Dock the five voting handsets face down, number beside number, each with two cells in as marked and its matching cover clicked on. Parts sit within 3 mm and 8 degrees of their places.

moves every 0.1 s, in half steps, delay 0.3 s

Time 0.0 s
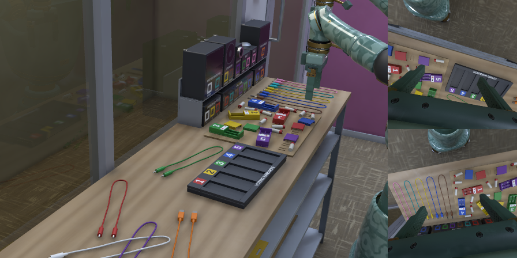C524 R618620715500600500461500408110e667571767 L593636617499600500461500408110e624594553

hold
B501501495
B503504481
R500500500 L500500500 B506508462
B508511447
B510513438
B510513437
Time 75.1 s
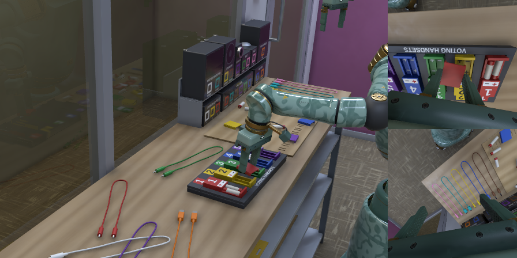C524 R642620767500600500423500436110e712574784 L539680570488599511439501421041e617624553

L482502470497490503500e487498507
L493500490
hold
hold
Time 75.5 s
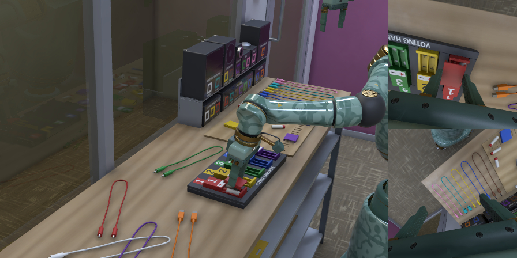C524 R642619767500600500423500436110e712575784 L532681556485598509451500413041e613623555

L497502500
L497506500500498500500
L497508500
L500506500
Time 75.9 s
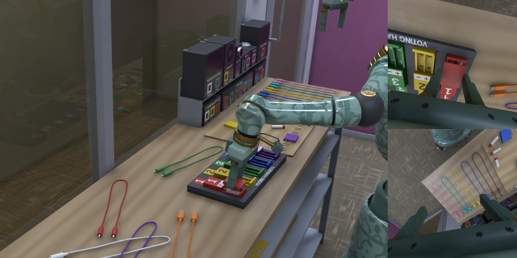C524 R642620767500600500423500436110e712574784 L531681556485598508451500413041e613623555

L503504500
L504504499
L501506499496500490500
L500510500492500480500
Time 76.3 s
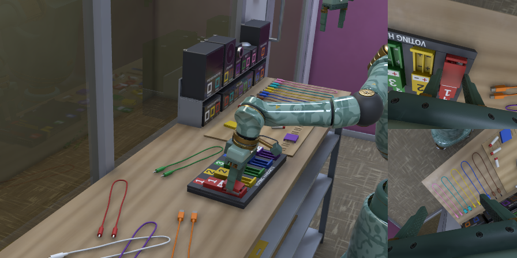C524 R642620767500600500423500436110e712574784 L531683556485599508452500412041e612623555

L499512501489500477500
L500514500490500482500
L500514500493500487500
L500512500
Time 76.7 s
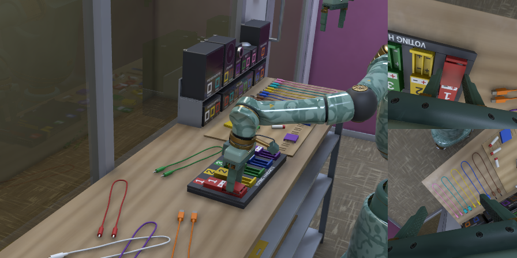C524 R642620767500600500423499436110e711574784 L531684556495600503452500412042e606620558

hold
hold
L500498500
L500488500500502500500
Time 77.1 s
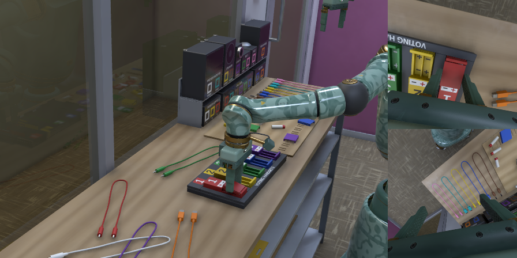C524 R642620767500600500423500436110e711574784 L531684556500600500453500412042e603618560

L500482500500500506500
L501482499501500510500
L501488499501500513500
L500494500503498511500
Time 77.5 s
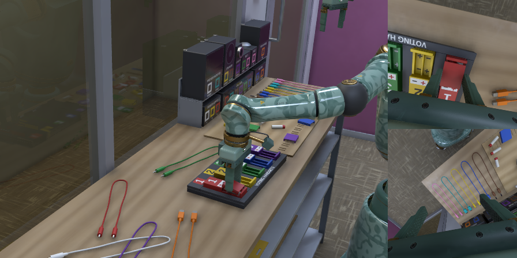C524 R642620767500600500423500436110e712574784 L531682557498600500452499412041e604619560

L500498500501498507500
hold
hold
L501508501
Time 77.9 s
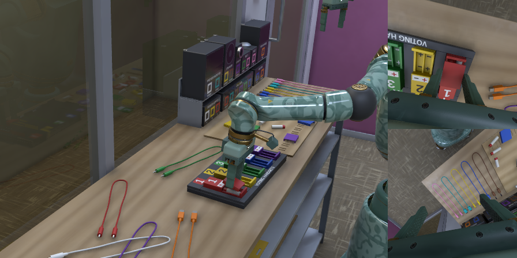C524 R642620767500600500423500436110e712574784 L531681556491600501453497412041e608621557

L501516501499500499500
L501514499
L501506499499500499500
L503506500496500490500
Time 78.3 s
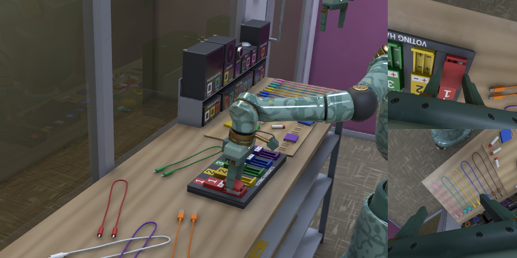C524 R642620767500600500423500436110e712574784 L531683556492600501453497412041e608620557

L503510500490500482500
L501512499487500479500
L500514497490500482500
L500516497493500487500
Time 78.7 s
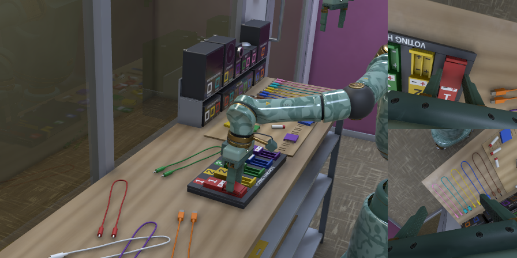C524 R642620767500600500423500436110e712574784 L531684557498600498453497412041e604619560

hold
hold
L500500497
L500488497
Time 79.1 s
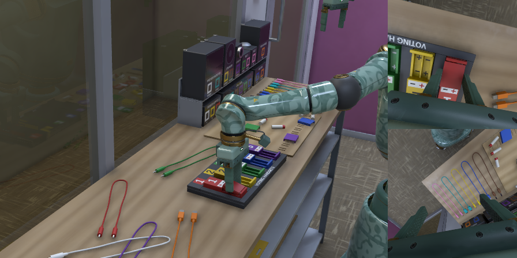C524 R643620767500600500423499436110e711574784 L531685557507599493452497412041e598616564

L500482500497500497500
L501480501496500493500
L501486501493500490500
L499494499493500490500
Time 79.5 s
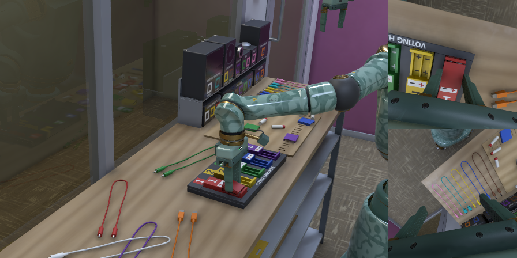C524 R642620767500600500423500436110e712574784 L531683556508599492452497412041e599616564

hold
L500498500500500497500
hold
hold
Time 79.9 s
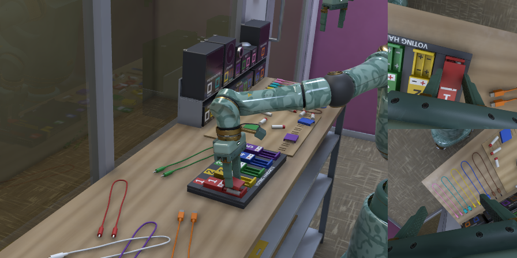C524 R642620767500600500423500436110e712574784 L531681557514598488452496412041e595615567

L503504500
L504508501
L504510501
L503510500
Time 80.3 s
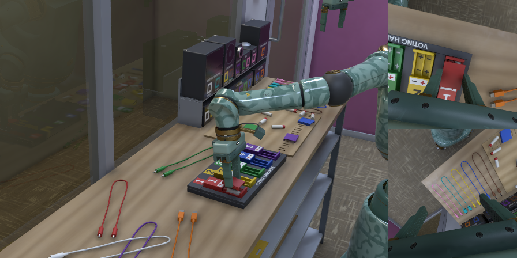C524 R642620767500600500423500436110e712574784 L531682556514598489452497412041e595615568

hold
L503504497
L503506497494500491500
L501508499489500480500
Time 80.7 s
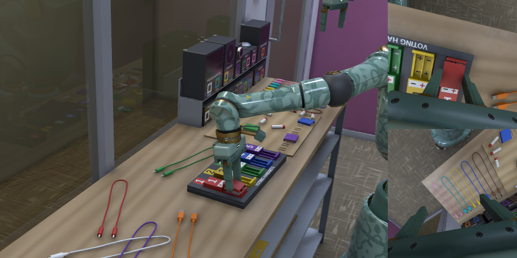C524 R642620767500600500423500436110e712574784 L532684557514598489452497412041e595615567

L500510500487500479500
L499510501490500482500
L500506500494500489500
hold
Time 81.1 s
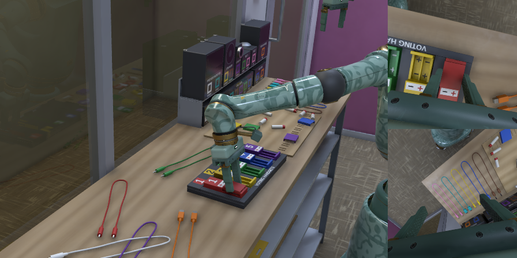C524 R642620767500600500423500436110e712574784 L532686556526595482452497412041e588615575

hold
hold
L500508500
L500512500
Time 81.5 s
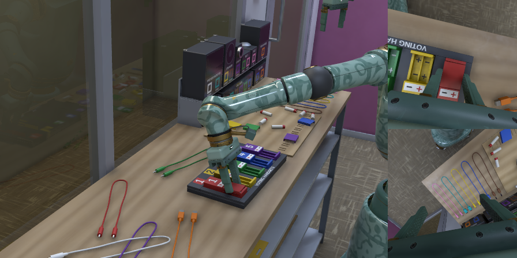C524 R642620767500600500423500436110e712574784 L532686557529594480452497413041e585616580

L500518500e503514500
L500520500
hold
L500518500
hold
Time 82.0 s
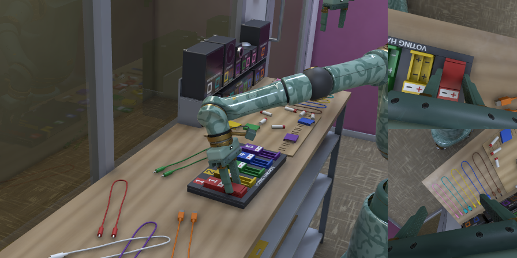C524 R643620767500600499423499436110e712574784 L532686556529594480452497413042e584617580

L500518500501500501500
hold
hold
L500510500
L500504500501500501512
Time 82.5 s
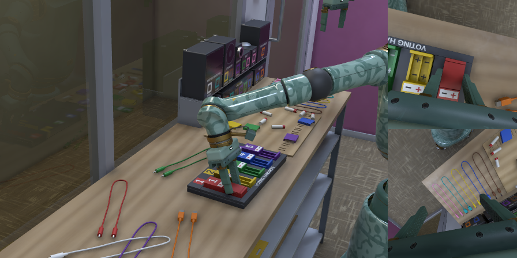C524 R643620767500600499423499436110e711574784 L532687556529594480452496413042e584617580

L500502500
hold
hold
hold
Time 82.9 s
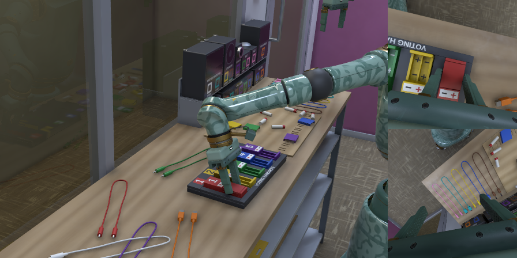C524 R642620767500600500423500436110e712574784 L532687556529594480452496413053e585617579

hold
L500480500
L501464504
L507466518501506501500
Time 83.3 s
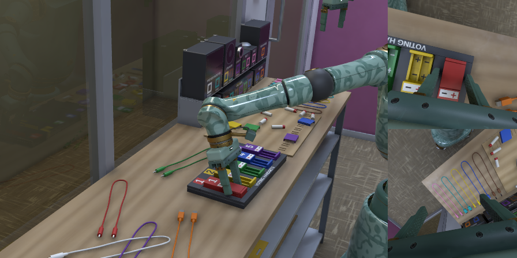C524 R642620767500600500423500436110e712574784 L532687557529594480452497413053e585617579

L514482540501514501500
L521494575504526504500
L527498606506538506472
L534500625508544506500
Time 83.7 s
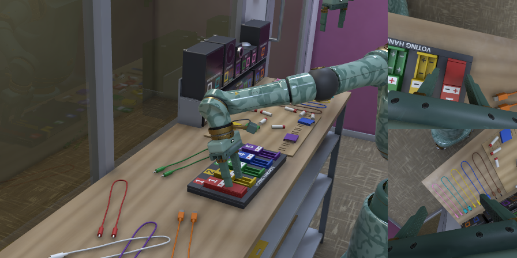C524 R642620767500600500423500436110e712574784 L533681560527594480448496415054e589614574

L536500633508546506500
L538502634510546504500
L538502634511546503500
L538500634511546503500
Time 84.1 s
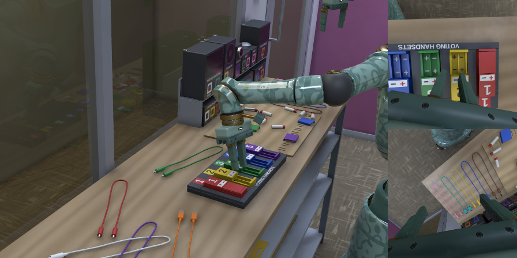C524 R642620767500600500423500436110e712574784 L539681584516596477425496434026e595615567

L538500637511546503500
L538502637513546501500
L538502637511546500500e456488552
L538502637513548499500e453482561
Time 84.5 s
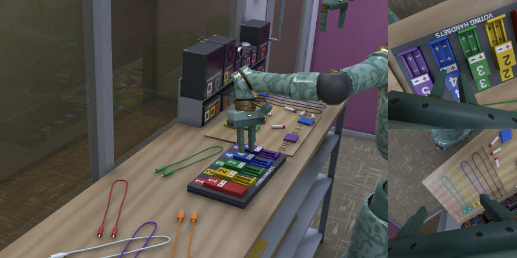C524 R642620767500600500423500436110e711574784 L548681615504598480406497465026e592614570

L538500637513548499500
L539500636511548497500
L539500636511546497500
L541502637511546497500
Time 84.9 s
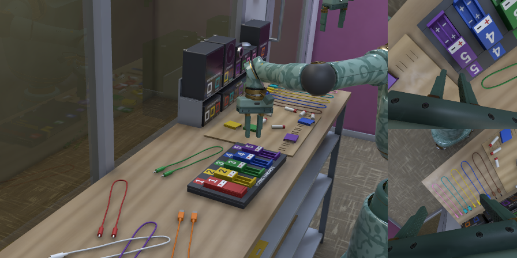C524 R642620767500600500423500436110e711575784 L556681643499599488400498498026e583611582

L541502637513546496500
L539504633511546494500
L536508625510542496500
L529518595507532496500
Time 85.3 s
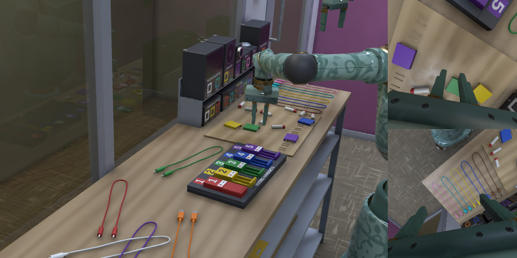C524 R642620767500600500423500436110e711574784 L563681667498600494404499526026e575610600

L520522559506520497500
L508516528504510499500
L503508508
hold
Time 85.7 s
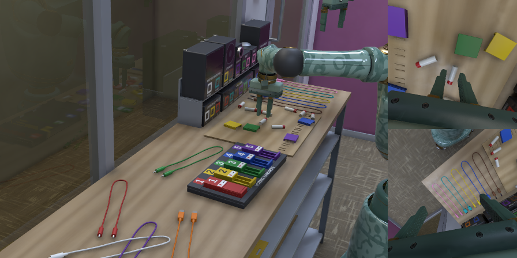C524 R642620767500600500423500436110e711574784 L569684687500600499412500548026e572613617

L501500501
L500500500
L500510500500504500500
L500520500500506500500
L500522500
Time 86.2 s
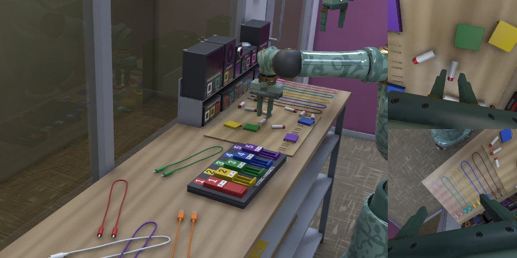C524 R642620767500600500423500436110e712575784 L569685689500600500413500549026e572614618

L500518500500502500500
L501510499
L501506499
hold
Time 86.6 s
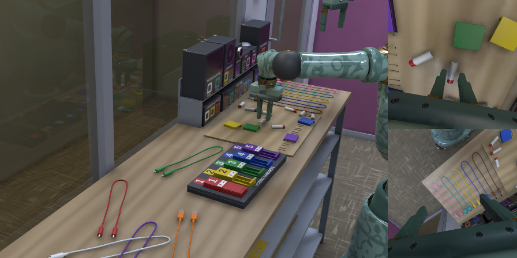C524 R642620767500600500423500436110e712575784 L569689689500600500414500552026e572616618

hold
L500498500500500500483
hold
hold
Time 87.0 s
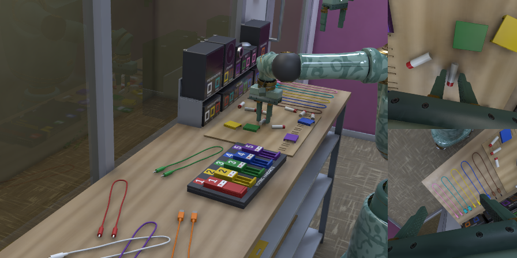C524 R642620767500600500423500436110e712575784 L569690689500600500415500552026e572616618

hold
L503500500500500500495
L503500500500500500504
hold
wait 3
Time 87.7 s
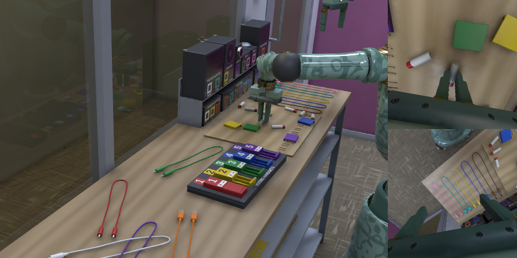C524 R642620767500600500423500436110e712575784 L569690689500600500415500552013e572616618

L500474500
L499452496
L496450482500492500500
L492466458500484500500e506474458
L482478422500470500500
L473486391500458500500
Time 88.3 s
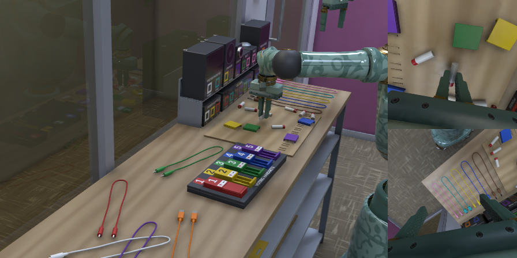C524 R642620767500600500423500436110e712575784 L569683687500600500414500550013e572613616

L471494371499452499500
L468498366499448499500
L466500364499446499500
L466500364500448500500
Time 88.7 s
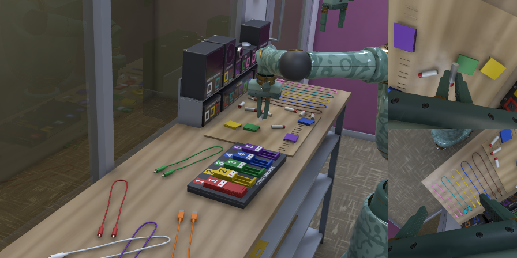C524 R642620767500600499423500436110e712574784 L564680667500600500403500526013e576611597

L466500361499448501500
L466500364497448500500
L466500364497446500500
L466500364497446500500
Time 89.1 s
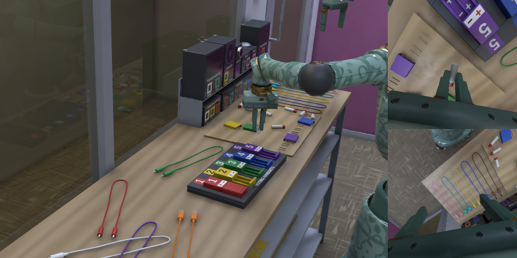C524 R642620767500600499423500436110e712574784 L556680639500600501401500488013e588613575

L466498361499448501500
L466498364500448500500e552512459
Re499504501 L466500364500448500500e545516469
L465500366497448500500e533512479
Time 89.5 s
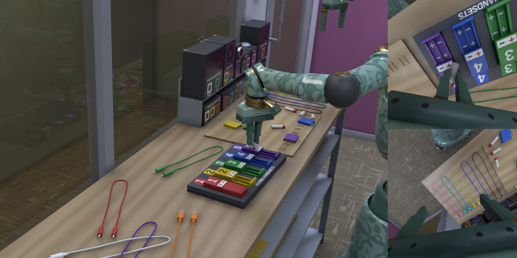C524 R642620767500600499423500436110e712574784 L549680611500600500412500452013e601615562

L466498370497450500500e523504486
L469502378499454501500e513502493
L476508408499464501500e504500499
L485512442499478501500e499500501
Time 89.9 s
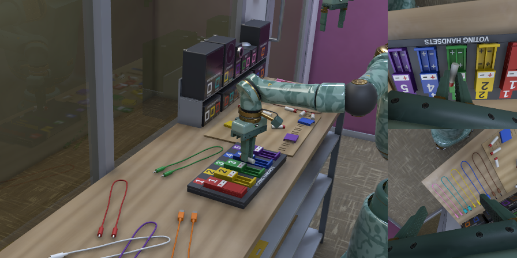C524 R642620767500600500423500436110e711575784 L542680584501600501436501423013e609617556

L492508472497490500500e497500503
L497502492499496501500
hold
hold
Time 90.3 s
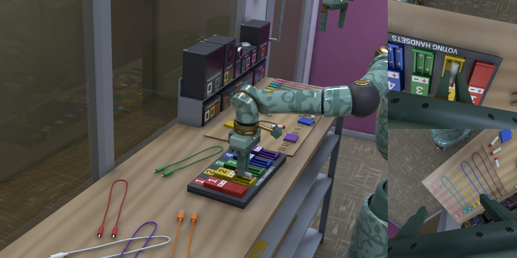C524 R642620767500600500423500436110e711575784 L538682569501600501451501413013e609617556

L500498500
hold
L500500500
L500502500
L501508499
L501514499
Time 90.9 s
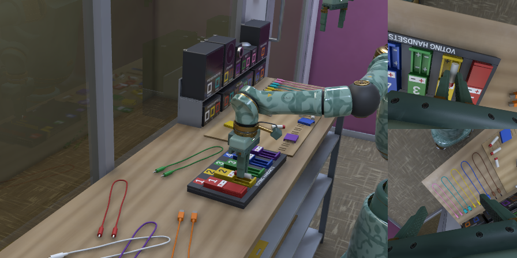C524 R642620767500600500423500436110e711575784 L538682570500600500452500412013e609617556

L500518500
L500518500
L501516499
L501512499
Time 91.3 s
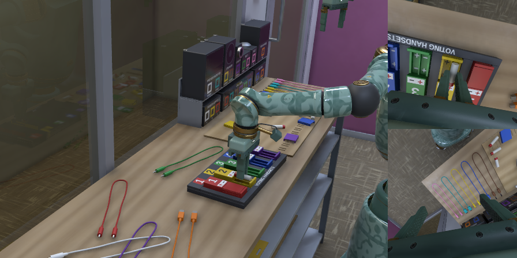C524 R642620767500600500423500436110e711575784 L538685569500600500452500412013e609617556

hold
hold
hold
L500500500
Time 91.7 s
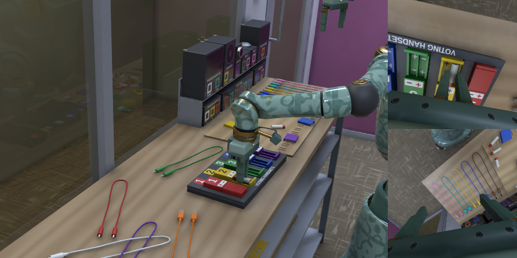C524 R642620767500600500423500436110e711575784 L538686569500600500452500413013e609617557

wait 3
L501500499500500500510
L501500499500500500506
hold
hold
L500494500
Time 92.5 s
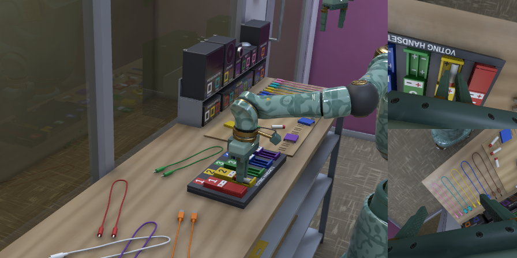C524 R642620767500600500423500436110e711575784 L538686569500600500452500413023e609617557

L500484500
L504478504
L511484514
L514496517
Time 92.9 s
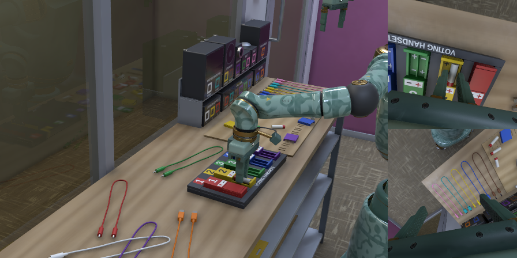C524 R642620767500600500423500436110e711575784 L538685569500600500452500413019e609617556

L508512511
L503520503
L501518501
L501520501
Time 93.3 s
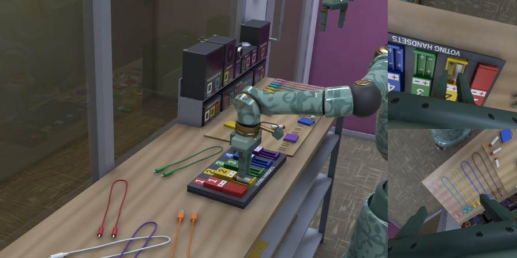C524 R642620767500600500423500436110e711575784 L540684572500600500452500412019e610617556

hold
L503516503
hold
hold
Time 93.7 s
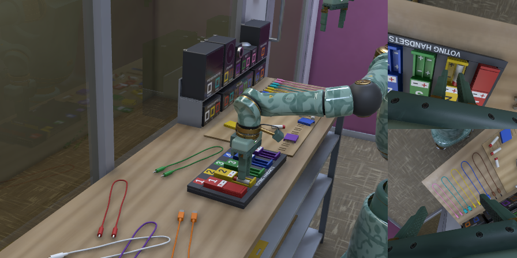C524 R642620767500600500423500436110e711575784 L540685572499600499452499412020e610617556

L503492503
L503474506
L507470516501498499500
L515480533500494500500
L527492567500490500500e503502497
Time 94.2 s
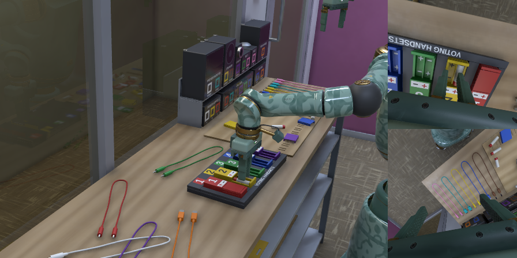C524 R642620767500600500423500436110e711575784 L540684572500600500451500413019e610617556

L535496595500484500507e499502501
L542498610501482499500e491498506
L546498618501480499500e480496511
L548498622501480499500
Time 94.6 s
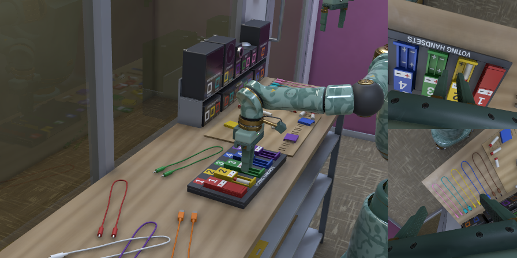C524 R642620767500600500423500436110e711575784 L544681582500600500456500410019e611617555

L548500622501480499500
L548500622501480499500
L548500622500480500500
L548498622500480500500
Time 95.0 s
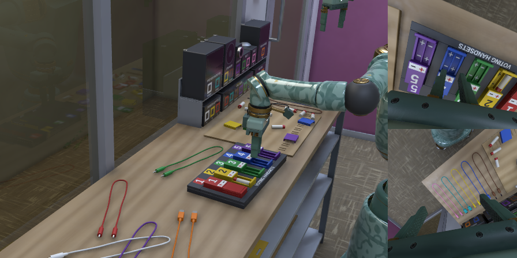C524 R642620767500600500423500436110e711575784 L553681606500600499469499405026e606615558

L549500623501480499500
L548500622503478500500
L546500620501480499500e432494582
L548498622501480499500e432490596
